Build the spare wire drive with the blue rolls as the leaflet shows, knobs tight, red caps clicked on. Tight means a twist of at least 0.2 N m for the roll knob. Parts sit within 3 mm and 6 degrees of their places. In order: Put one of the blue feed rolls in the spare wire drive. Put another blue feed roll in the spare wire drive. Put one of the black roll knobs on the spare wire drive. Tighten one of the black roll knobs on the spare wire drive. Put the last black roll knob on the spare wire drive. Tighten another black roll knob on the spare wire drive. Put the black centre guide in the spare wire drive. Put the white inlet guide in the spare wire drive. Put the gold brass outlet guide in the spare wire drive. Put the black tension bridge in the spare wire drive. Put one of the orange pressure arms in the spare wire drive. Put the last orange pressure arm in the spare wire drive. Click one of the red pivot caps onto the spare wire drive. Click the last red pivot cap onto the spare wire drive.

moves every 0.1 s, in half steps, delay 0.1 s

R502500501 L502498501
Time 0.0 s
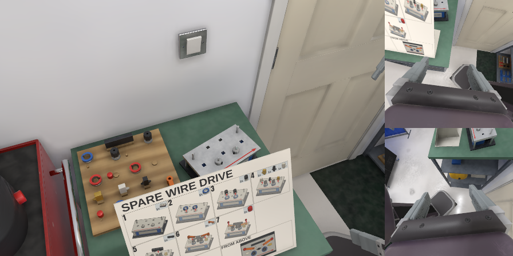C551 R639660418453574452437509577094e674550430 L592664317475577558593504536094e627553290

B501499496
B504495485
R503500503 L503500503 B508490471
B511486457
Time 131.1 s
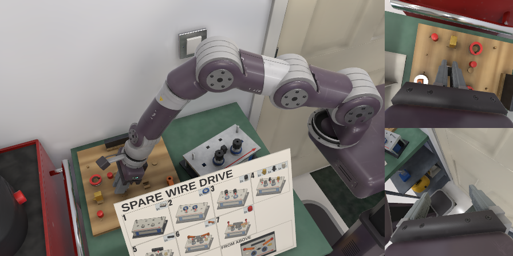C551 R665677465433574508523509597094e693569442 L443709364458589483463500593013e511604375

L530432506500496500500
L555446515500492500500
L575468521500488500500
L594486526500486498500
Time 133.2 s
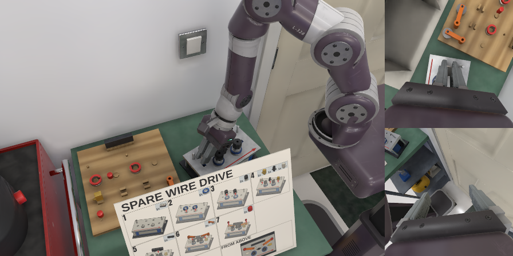C551 R665677465433574508523509597094e693569442 L504697380464589473440500580013e534576394

hold
hold
hold
L500500500
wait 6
L500500498
L500504498
L500506498
L500506500
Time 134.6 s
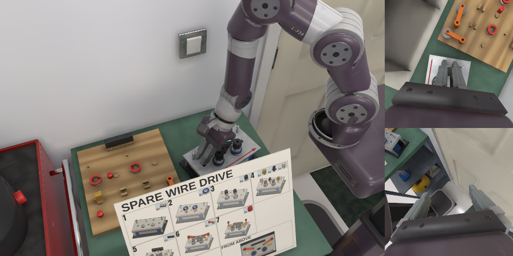C551 R665677465433574508523509597094e693569442 L504698380464589473440500580013e534577394

L502506500
L502506500
L502506498
L502506498
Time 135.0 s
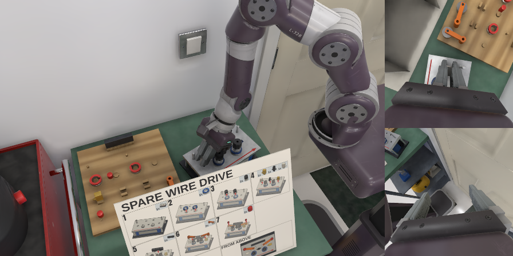C551 R665677465433574508523509597094e693569442 L504699380463589473440500580013e533579394

L500506500
L500508500
L500508500
L502506500
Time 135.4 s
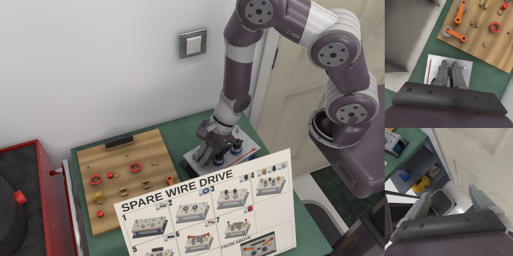C551 R665677465433574508523509597094e693569442 L504701380464589473440500580013e531580394

hold
hold
L500498500
hold
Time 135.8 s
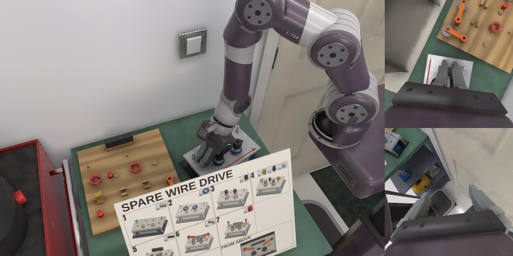C551 R665677465433574508523509597094e693569442 L504701380463589473440500580013e531581394

hold
hold
L500500500500500500510
L500500500500500500509
L502498500
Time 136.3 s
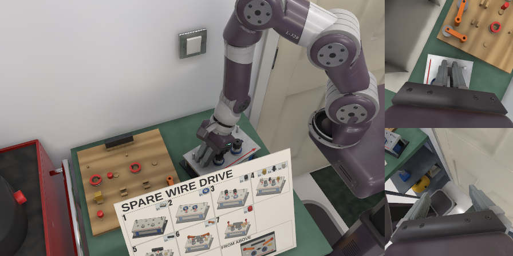C551 R665677465433574508523509597094e693569442 L504702380464589473440500580023e531581394

hold
hold
hold
L502484498
L500468498
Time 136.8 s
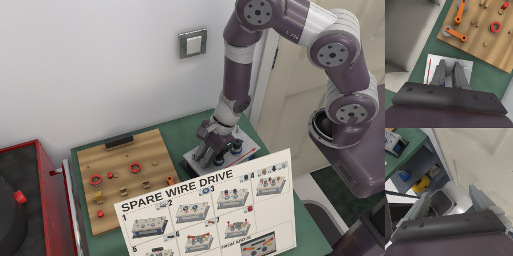C551 R665677465433574508523509597094e693569442 L504701380464589473440500580022e532580394

L490466497500500502500
L475472492498502504500
L449484483494506506500
L420494475493510508506
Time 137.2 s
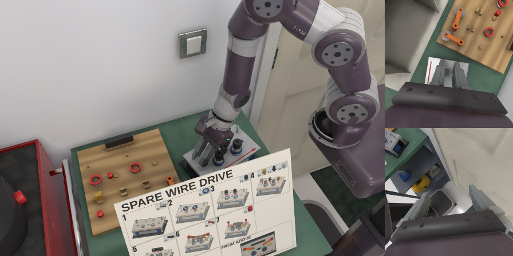C551 R665677465433574508523510597094e693569442 L500694379461588473442500581022e534576391

L396498466493512512500
L379496461491514515500
L373496462491514515500
L373496462491514517500
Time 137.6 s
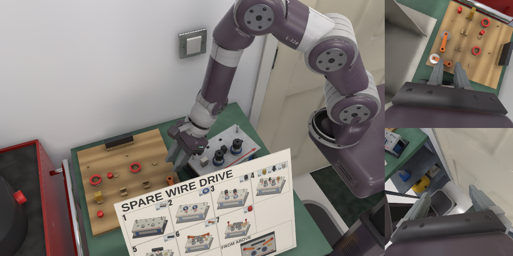C551 R665677465433574508523509597094e693569442 L476694372452583471449500586028e526582385

L373494462491514517500
L373494462493514516500
L375498464495514516500
L382506465495512516500
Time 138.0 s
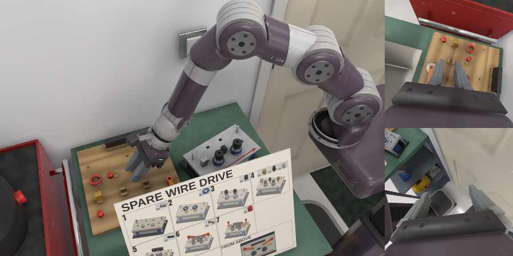C551 R665677465433574508523509597094e693569442 L452694365442576472457501590028e520590380

L402524470495508514500
L429540478497506510500
L459538491
L484528497
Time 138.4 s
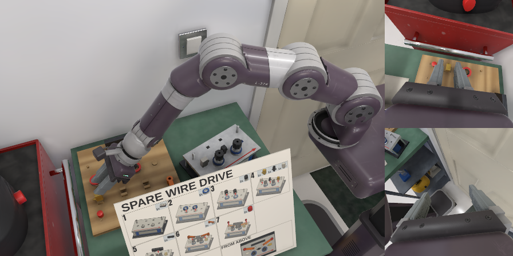C551 R665677465433574508523509597094e693569442 L430700358434570474463500593028e512605375

hold
L502502500
hold
hold
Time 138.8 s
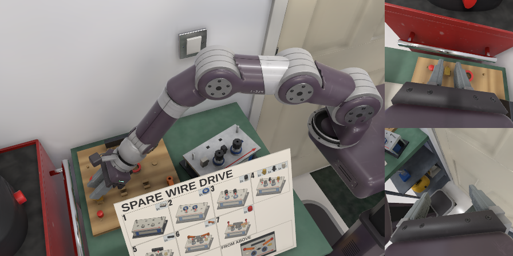C551 R665677465433574508523509597094e693569442 L428703358433570474463500593028e511609375

hold
hold
hold
L502496500
hold
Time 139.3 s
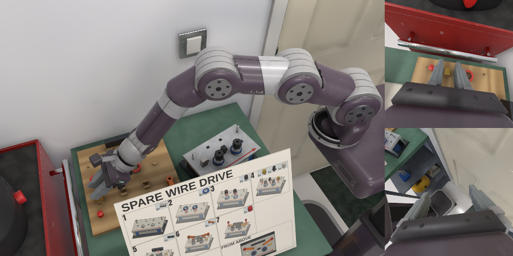C551 R665677465433574508523509597094e693569442 L428704358433569474464500593028e511610375

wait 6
L502496500
hold
hold
hold
Re493506488 L504506502
L504516502
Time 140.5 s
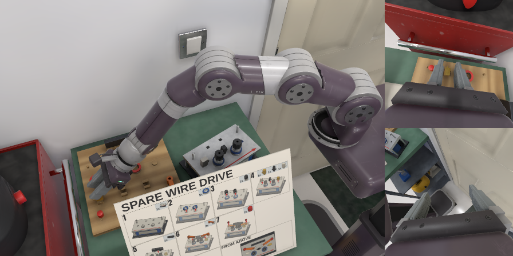C551 R665677465433574508523509597094e693569442 L428703358433569474464500593028e511610375

L504524500
L502528500
L502522500
L502510502
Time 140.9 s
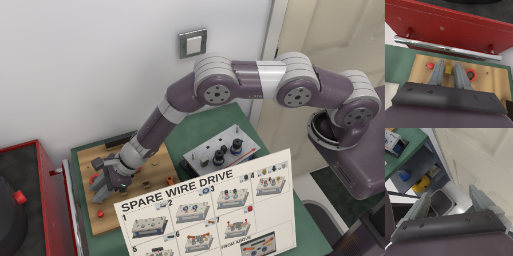C551 R665677465433574508523509597094e692569441 L428709358433570474463500593028e510614375

hold
L502498500
hold
L502498500500500500472
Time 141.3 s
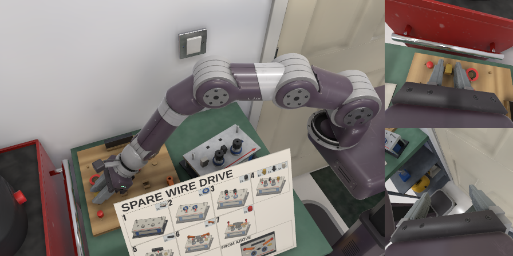C551 R665677465433574508523509597094e692569441 L428711358433569474464500593028e510616375

hold
hold
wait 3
L502486500
L502472500
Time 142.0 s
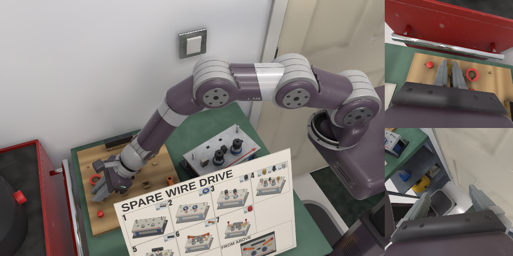C551 R665677465433574508523509597094e692569441 L428711358433570474464500593013e510615375

L504450504
L511432511500502500500
L528430534500506500500
L552444557500510500500
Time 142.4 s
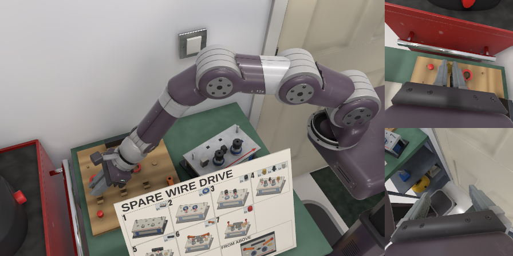C551 R665677465433574508523509597094e692569441 L429699360432569475465500594013e514603377

L572466570500510500500
L587488571500506498500
L593498570
L594500568500496498500
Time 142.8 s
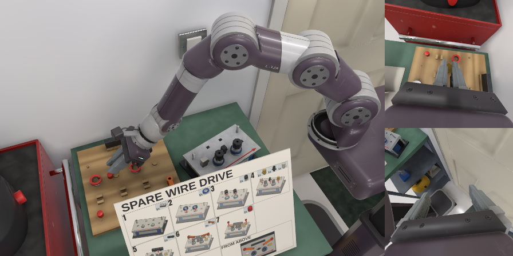C551 R665677465433574508523509597094e692569441 L446693375431569479470500595013e521592385

L598500566500492500500
L600500562500490500500
L602500556498486500500
L605500550498484498500
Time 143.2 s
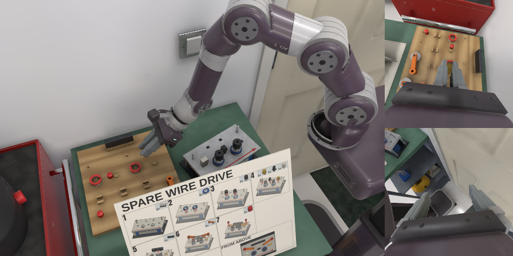C551 R665677465433574508523509597094e692569441 L464693387432569476466499594013e527588395

L609498541500480498500
L612498531500476500500
Re500500498 L616500525500476500500e544492569
L616500523498478498500
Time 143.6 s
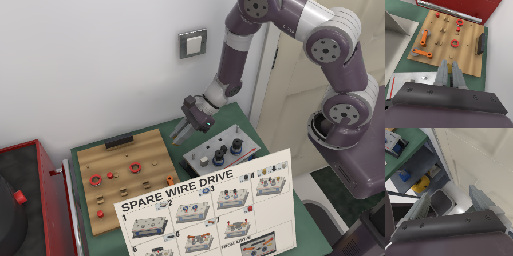C551 R665677465433574508523509597094e692569441 L487693397436569466453499588013e536585409

L616500521498482498500
L615500519500486500500
L615498517500488500500
L611500513500490498500
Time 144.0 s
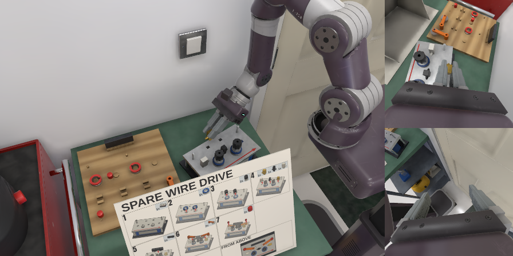C551 R665677466433574508523510597094e692569440 L513693402441569458441499581013e550584423

L597504512500496496500
L577508509502502496500
L542512499500504498500
L513512489498502500500
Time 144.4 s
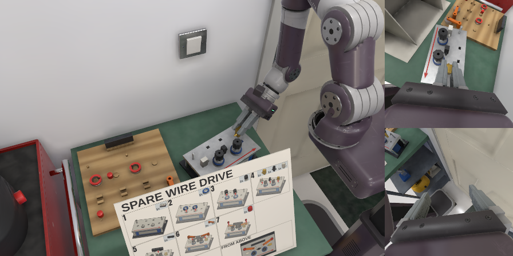C551 R665677466433574508523510597094e692569440 L534694405443570457440500580013e566585432

L501508490
hold
hold
hold
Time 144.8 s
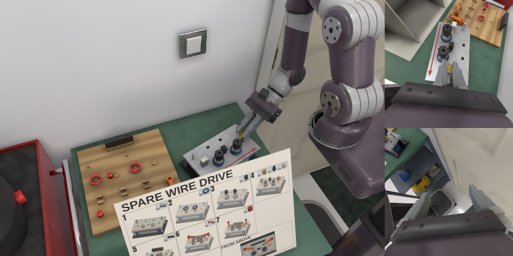C551 R665677466433574508523510597094e692569440 L535696404443570457440500580013e567587434

hold
hold
L498500496
hold
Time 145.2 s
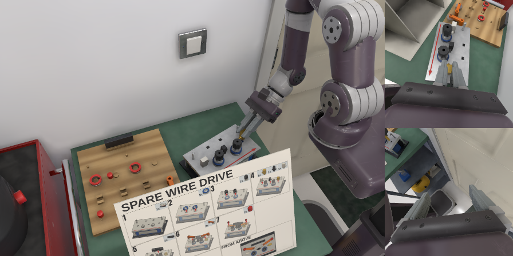C551 R665677466433574508523510597094e692569440 L535696404443570457440500580013e567587434

hold
hold
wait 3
L500502498
L500504498
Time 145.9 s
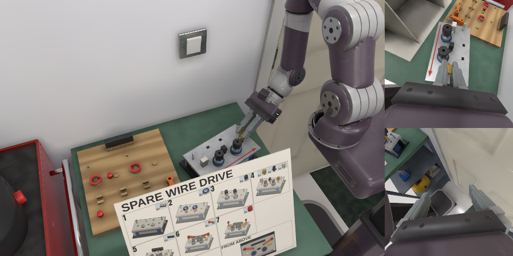C551 R665677466433574508523510597094e692569440 L535696403443570457440500580013e567587434

L500506498
L500506500
L500506500
L500506498
